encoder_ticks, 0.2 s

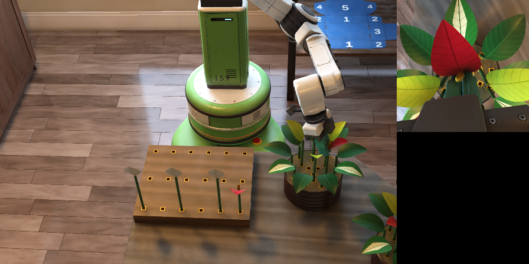R joints -77 56 71 76 -38 -87 -55, 797 381 976, 13 27 -96, 91 -42 0, 7. Torso joints 582. Base. Camera 2089 247 2351, -70 -13 -71, -11 99 -8
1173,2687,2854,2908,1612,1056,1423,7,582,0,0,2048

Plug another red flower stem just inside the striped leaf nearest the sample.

1174,2680,2867,2891,1615,1081,1407,0,583,0,0,2048
